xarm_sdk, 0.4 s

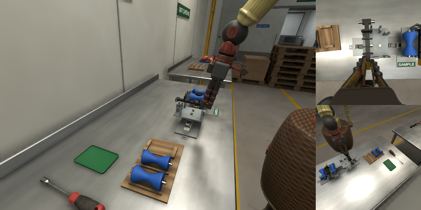R 446 134 138, 15 8 -99, 42 -91 -1, 13. Base. Camera 156 702 411, 65 -62 -44, -68 -74 3
arm.set_servo_cartesian([446.3, 134.0, 137.9, -179.4, -9.6, 24.6])
arm.set_gripper_position(85)
base.move(0.0, 0.0, 0.0)

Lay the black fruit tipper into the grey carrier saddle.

arm.set_servo_cartesian([454.2, 102.1, 126.6, -180.0, -6.9, 24.1])
arm.set_gripper_position(53)
base.move(-0.1, 0.0, 0.0)
